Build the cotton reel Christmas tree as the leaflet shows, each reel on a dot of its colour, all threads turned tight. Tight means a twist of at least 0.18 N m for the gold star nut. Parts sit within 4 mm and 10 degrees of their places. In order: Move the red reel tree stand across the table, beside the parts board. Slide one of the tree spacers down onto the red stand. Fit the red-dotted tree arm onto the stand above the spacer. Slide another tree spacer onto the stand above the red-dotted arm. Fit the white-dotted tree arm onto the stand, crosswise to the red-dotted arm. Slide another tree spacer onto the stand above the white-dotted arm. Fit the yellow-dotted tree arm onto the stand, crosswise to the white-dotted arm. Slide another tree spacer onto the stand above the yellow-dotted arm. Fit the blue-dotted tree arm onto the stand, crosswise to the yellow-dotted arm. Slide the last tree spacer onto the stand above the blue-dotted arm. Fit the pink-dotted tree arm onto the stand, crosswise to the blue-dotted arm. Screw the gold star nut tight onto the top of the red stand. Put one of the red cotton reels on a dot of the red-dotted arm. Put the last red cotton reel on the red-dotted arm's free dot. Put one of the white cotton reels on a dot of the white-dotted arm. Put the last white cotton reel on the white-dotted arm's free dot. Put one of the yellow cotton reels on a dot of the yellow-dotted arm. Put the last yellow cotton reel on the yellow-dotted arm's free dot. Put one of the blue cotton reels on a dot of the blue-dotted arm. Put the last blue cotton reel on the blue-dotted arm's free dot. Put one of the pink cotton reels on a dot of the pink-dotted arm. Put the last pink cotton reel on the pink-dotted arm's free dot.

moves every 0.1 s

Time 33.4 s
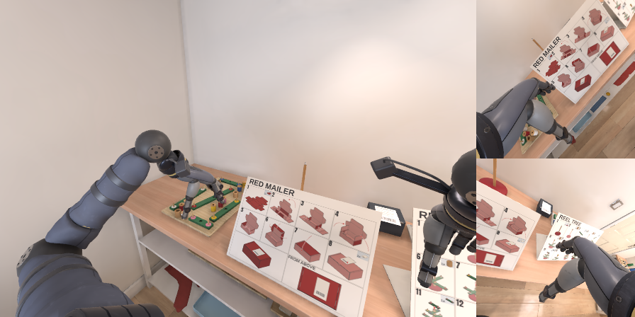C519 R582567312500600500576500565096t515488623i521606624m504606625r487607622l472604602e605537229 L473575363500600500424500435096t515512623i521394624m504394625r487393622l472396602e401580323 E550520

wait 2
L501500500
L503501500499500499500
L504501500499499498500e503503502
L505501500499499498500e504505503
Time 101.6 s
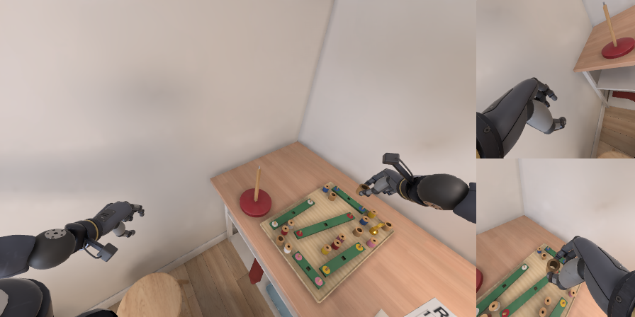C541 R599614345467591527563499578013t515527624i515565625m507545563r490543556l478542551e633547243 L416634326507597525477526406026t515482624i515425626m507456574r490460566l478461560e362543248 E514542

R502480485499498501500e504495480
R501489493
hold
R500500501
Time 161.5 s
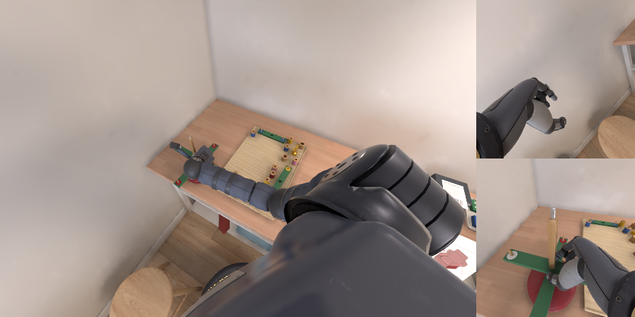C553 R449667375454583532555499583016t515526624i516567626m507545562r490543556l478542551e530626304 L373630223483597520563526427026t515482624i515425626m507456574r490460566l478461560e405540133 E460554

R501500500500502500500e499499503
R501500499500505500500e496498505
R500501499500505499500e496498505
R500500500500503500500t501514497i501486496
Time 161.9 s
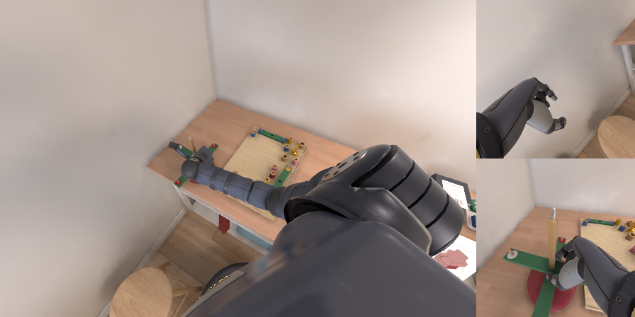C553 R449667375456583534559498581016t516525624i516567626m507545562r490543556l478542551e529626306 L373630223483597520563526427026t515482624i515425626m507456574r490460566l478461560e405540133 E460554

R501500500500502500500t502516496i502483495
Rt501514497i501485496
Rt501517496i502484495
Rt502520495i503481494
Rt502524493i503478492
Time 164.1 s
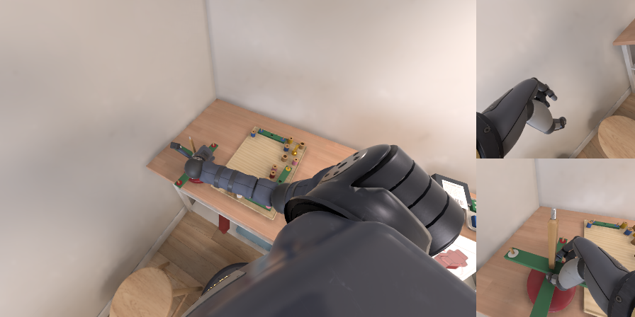C553 R449667375454583530553498585015t516525624i515566625m507545562r490543556l478542551e533625308 L373630223483597520563526427026t515482624i515425626m507456574r490460566l478461560e405540133 E460554

R500500500t501525492i504477492
Rt502527491i505474491
Rt501524492i504477492
Rt501516496i501485496
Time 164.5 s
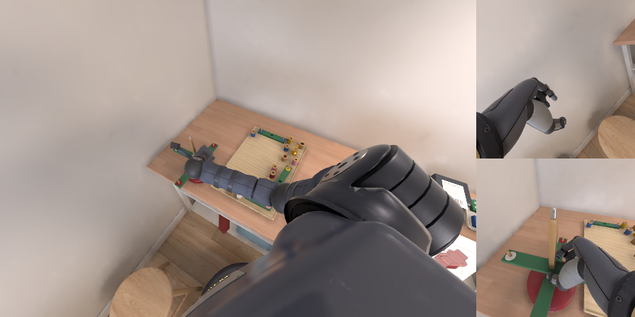C553 R449667375454583530553498585015t515526624i518566626m507545562r490543556l478542551e533625308 L373630223483597520563526427026t515482624i515425626m507456574r490460566l478461560e405540133 E460554

Rt501509498i499491498
Rt500503499i501497499
Rt500499500i502500500
Rt500498500i501501500
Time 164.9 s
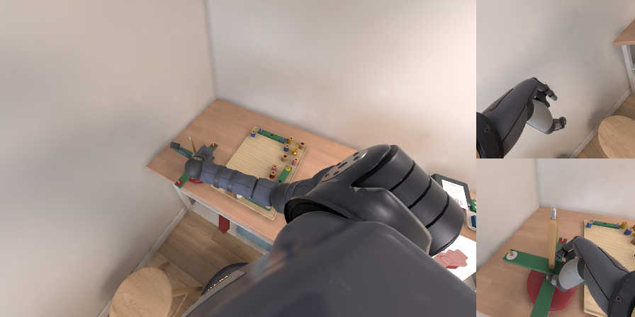C553 R449667375454583530553498585018t515524624i517568626m507545562r490543556l478542551e533625308 L373630223483597520563526427026t515482624i515425626m507456574r490460566l478461560e405540133 E460554

Rt500497500i501503500
Rt500497500i501504500
Rt500495500i500506500m500499505r500498504l500499501
Ri499505500m500498507l501498505
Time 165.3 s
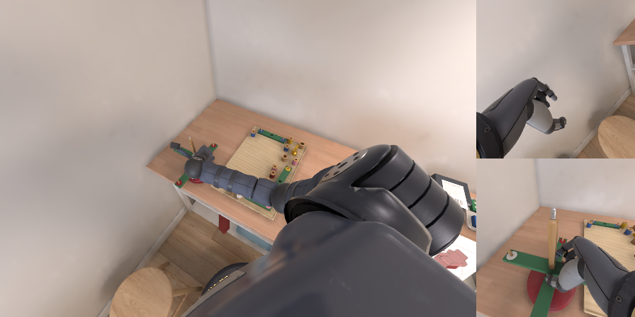C553 R449667375454583531553498585024t515520624i517573626m507544565r490542558l478541552e533625308 L373630223483597520563526427026t515482624i515425626m507456574r490460566l478461560e405540133 E460554

Rt500498500m500499508r500498507l500499504
Ri498501499m500500506r500500504l500499503
R501499500m500500505r500500502l500500502
R501493500i499500500r500500502
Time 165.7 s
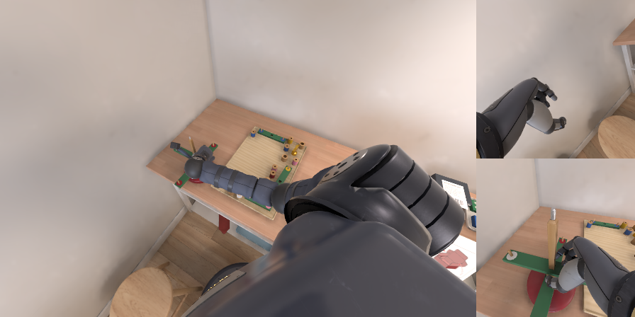C553 R449666375454583530553498585026t515518624i515575625m507544573r490541562l478540556e533625308 L373630223483597520563526427026t515482624i515425626m507456574r490460566l478461560e405540133 E460554

R501486499l501500502
R507479496500502500500r500500502
R516472493500506500500r500500502l500500502
R528465496499512499500e509501500
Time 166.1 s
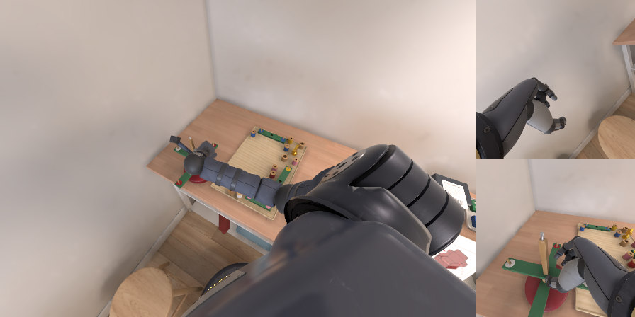C553 R455655373456584533558499581026t515518624i515575626m507543574r490541565l479540558e535625307 L373630223483597520563526427026t515482624i515425626m507456574r490460566l478461560e405540133 E460554

R537460502498517498500r500499501e506499504
R540459513498521498500e498496508
R540461523498524498500l501499501e491493513
R539465531498524498500e487490519
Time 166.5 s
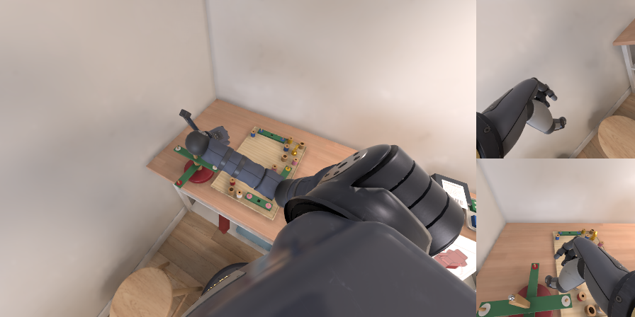C553 R470640379468585542579499562026t515518624i515575626m507543574r490540566l478539559e535624311 L373630223483597520563526427026t515482624i515425626m507456574r490460566l478461560e405540134 E460554

R538468537497524498500e486487524
R539472540497524499500e486484527
R540475540497524499500e482484523
R542479540498524499500e474487514
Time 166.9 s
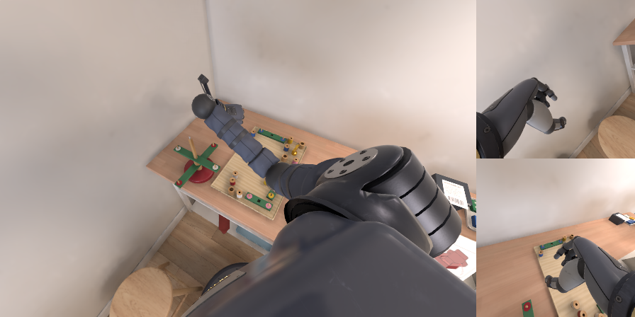C553 R490626398488588546597500526026t515518624i515575626m507543574r490540566l479539560e528617321 L373630223483597520563526427026t515482624i515425626m507456574r490460566l478461560e405540133 E460554

R544484540498523500500e468487509
R547492537498522500500e473486511
R549500533498520499500e484485514
R553510528498517499500e497488514
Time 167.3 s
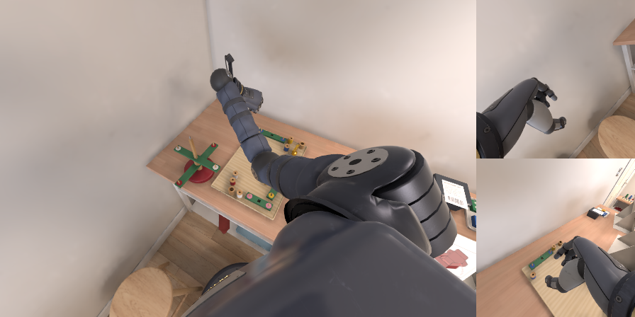C553 R512624414503590544600500494026t515518624i515575626m507543574r490540566l479539560e518611326 L374630223484597520563526427026t515482624i515425626m507456574r490460566l478461560e406540133 E460554

R555518522499515500500
R555525514500512500500
R554530508500509500500
R552535503500506500500
